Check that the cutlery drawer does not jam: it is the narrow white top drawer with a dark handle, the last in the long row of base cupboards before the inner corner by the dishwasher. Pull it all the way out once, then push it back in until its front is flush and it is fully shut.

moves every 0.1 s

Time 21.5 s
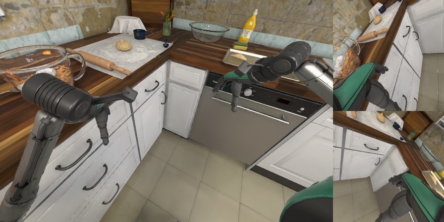C544 R560576347500600499470501596096t515488623i521606624m504606625r487607622l472604602e620555264 L456583315500600500531500405096t515512623i521394624m504394625r487393622l472396602e425593245

hold
R497501502501499500500t500506501i500494501m500494500r500494500l500496502
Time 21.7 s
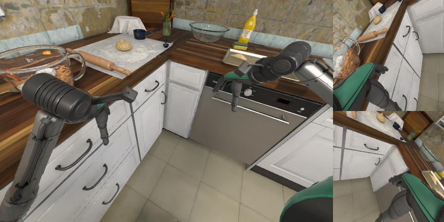C544 R560576347500600500470501596096t515488623i521605624m504606625r487606622l472604602e620555264 L456583315500600500531500405096t515512623i521394624m504394625r487393622l472396602e426593245

R492503506504498501500t500511501i500489501m500488500r500488500l500491504
R484505513507495501500t500511501i500488501m500488500r500488500
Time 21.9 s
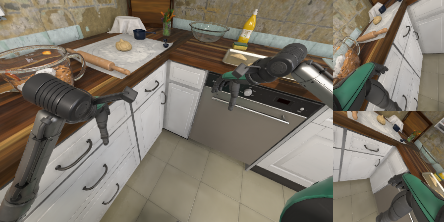C544 R558577349500600503469497595085t515497624i521596626m504597625r487597622l472598605e620555264 L456583315500600500531500405096t515512623i521394624m504394625r487393622l472396602e425593245

R475508519510492502500t500512500i500488500m500488500r500488500l500496502
R469509523513491502500t500512500i500489500m500488500r500488500l501494503
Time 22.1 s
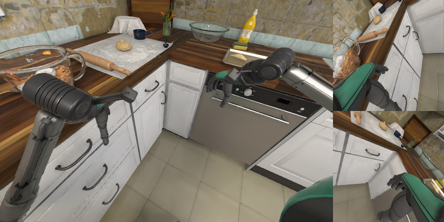C544 R552578353498599510463490592071t515503624i521589626m504590625r488590622l472596606e621551266 L456583315500600500531500405096t515512623i521394624m504394625r487393622l472396602e425593245

R467510524514490502500t500512500i500490500m500488500r500488500l501489503e496491515
R467509524515490503500t500512500i500489500m500488500r500488500l500485502
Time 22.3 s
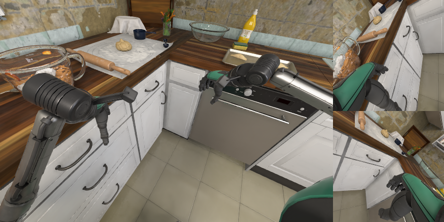C544 R546580359497598520456481588056t515511624i521582626m504582625r488582622l473587609e620548269 L457583315500600500531500405096t515512623i521394624m504394625r487393622l472396602e426593245

R465509525515489503500t500505500i500498500m500499500r500495500l500491500
R464509525515489503500t501520497i500490499m500495499r500496500l500494500
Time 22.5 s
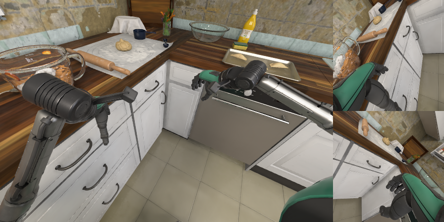C544 R540582363493596527452474584049t515515624i521579626m504579625r488578622l472581609e617556272 L456583315500600500531500405096t515512623i521394624m504394625r487393622l472396602e425593245

R464509525515490503500t500501500i500496500m500496500l500498500
R465510525515490503500t500503500i500496500m500497500r500498500l500498500
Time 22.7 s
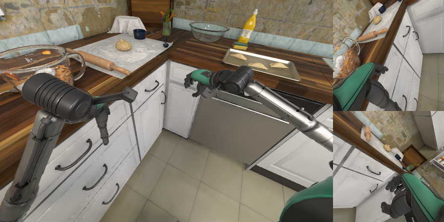C544 R531584369488592538446462575038t515522624i521574625m504576625r488577622l472579609e612563275 L456583315500600500531500405096t515512623i521394624m504394625r487393622l472396602e426593245

R465510525515490502500t500494501i500501500m500499500l500499500
R466511526515489502500
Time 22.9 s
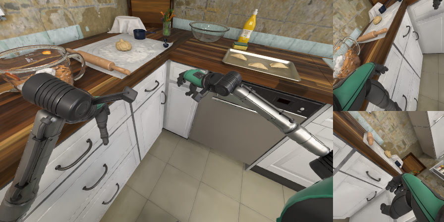C544 R526586374485589544442456569039t515521624i521574625m504576625r488576622l472578609e606569278 L456583315500600500531500405096t515512623i521394624m504394625r487393622l472396602e426593245

R467512526515489503500t500498500m500499500
R468514527515490503500
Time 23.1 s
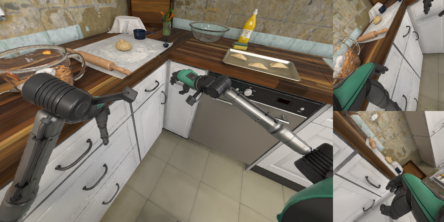C544 R517589381479582553437447557041t515519624i521575625m504575625r488576622l472578609e601573281 L456583315500600500531500405096t515512623i521394624m504394625r487393622l472396602e426593245

R469515527515490503500
R470517528514490503500
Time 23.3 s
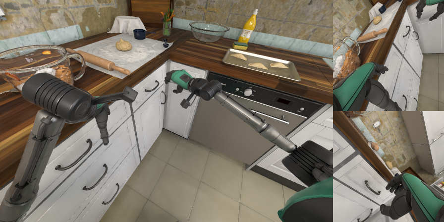C544 R510592386473576559434441546041t515519624i521575625m504575625r488576622l472578609e596575284 L456583315500600500531500405096t515512623i521394624m504394625r487393622l472396602e426593245

R471519529512491502500
R475520528509495501500
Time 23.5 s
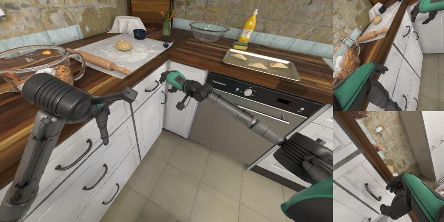C544 R504596393469571563432437538041t515519624i521575625m504575625r488576622l472578609e592574289 L457583315500600500531500405096t515512623i521394624m504394625r487393622l472396602e425593245

R480519527505498501500
R484517521
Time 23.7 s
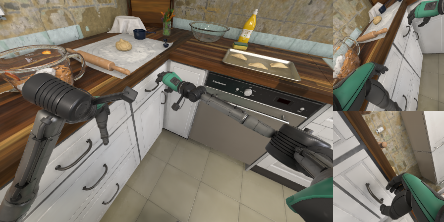C544 R501600398468569564432436536041t515519624i521575625m504575625r488576622l472578609e587571294 L457583315500600500531500405096t515512623i521394624m504394625r487393622l472396602e426593245

R490511516
R495507508
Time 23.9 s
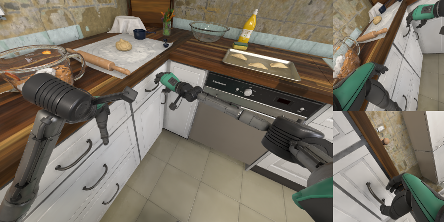C544 R499602401468569564432436535041t515519624i521575625m504575625r488576622l472578609e584568298 L457583315500600500531500405096t515512623i521394624m504394625r487393622l472396602e426593245

R499502504
hold
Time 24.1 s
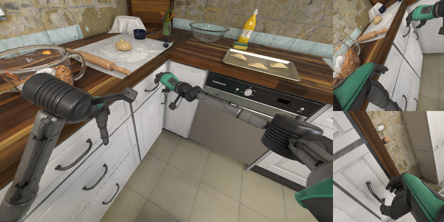C544 R499602401468569565432435535041t515519624i521575625m504575625r488576622l472578609e583566299 L456583315500600500531500405096t515512623i521394624m504394625r487393622l472396602e426593245

hold
R499500500r500499500
R496504504t500505500i500495500m500495500r500495500l500495500
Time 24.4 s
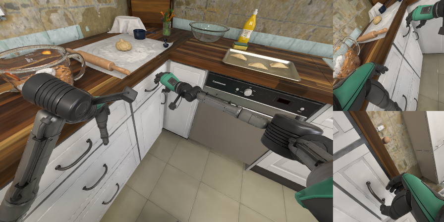C544 R498602401468569565432436535041t515519624i521575625m504575625r488576622l472578609e583566299 L456583315500600500531500405096t515512623i521394624m504394625r487393622l472396602e426593245

R492508509r500495500
R487514514i500495500m500495500r500495500l500495500
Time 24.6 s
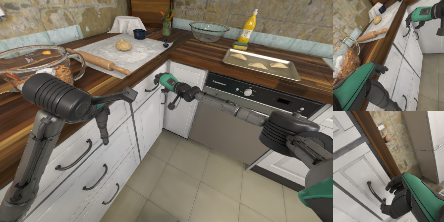C544 R497604403468569564432435535034t515522624i521571625m504571625r488572622l472574609e581564301 L456583315500600500531500405096t515512623i521394624m504394625r487393622l472396602e425593245

R485519518t500504500m500499500r500494500l500494500
R486521520t501518496i500491498m500495499r500494500l500494500
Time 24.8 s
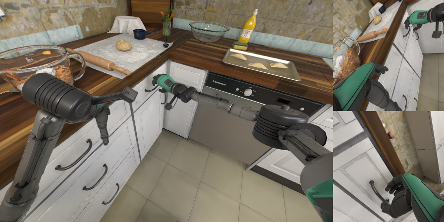C544 R494608406468569564432435536030t515524624i521569625m504570625r488569622l472571609e574562305 L456583315500600500531500405096t515512623i521394624m504394625r487393622l472396602e425593245

R489518519t500503500i500496500m500496500l500497500
R492513513t499501501i500497501m500496501r500494500l500495500
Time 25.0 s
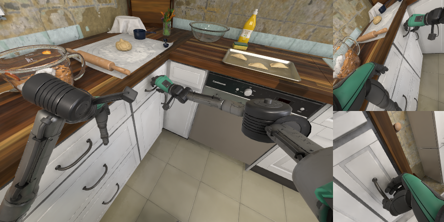C544 R492612410468569565432435535017t516533623i521564624m504566625r488565622l472568609e566560308 L457583315500600500531500405096t515512623i521394624m504394625r487393622l472396602e426593245

R495508508t499498502i500498501m500496501r500495500l500495500
R499504504t500502501i500495500m500495500r500494500l500495500
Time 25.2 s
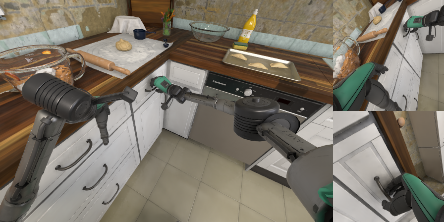C544 R490614412468569565432435535019t515530624i521564626m504565626r488562622l472564609e561560308 L457583315500600500531500405096t515512623i521394624m504394625r487393622l472396602e426593245

Rt500505500i500494500m500494500r500494500l500495500
Rt500506500i500495500m500494500r500494500l500495500
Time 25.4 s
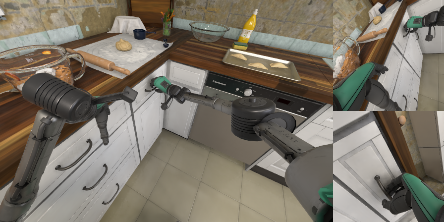C544 R490614413468569565432435535013t515532625i521560626m504561626r488558622l472562609e560560308 L457583315500600500531500405096t515512623i521394624m504394625r487393622l472396602e426593245

Rt500505500i500494500m500494500r500494500l500494500
Rt500505500i500494500m500494500r500500499l501494500
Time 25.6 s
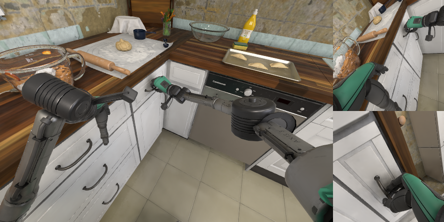C544 R490614413468569565432435535006t515536625i521557626m504557626r487556623l472558609e560560308 L456583315500600500531500405096t515512623i521394624m504394625r487393622l472396602e426593245

Rt500505500i500494500m500494500r500500499l501495500
R500501500t500506500
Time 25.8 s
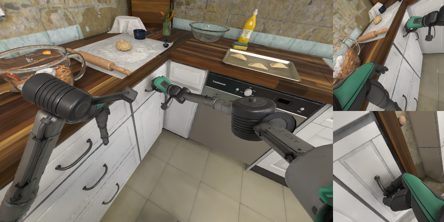C544 R490614413468569565432435535002t515538625i521554626m504555626r487557622l472555609e560560308 L457583315500600500531500405096t515512623i521394624m504394625r487393622l472396602e426593245

R500500500t501512495i499493497m500496497r500497499l500495500
Rt503529486i498484492m501492495r501495498
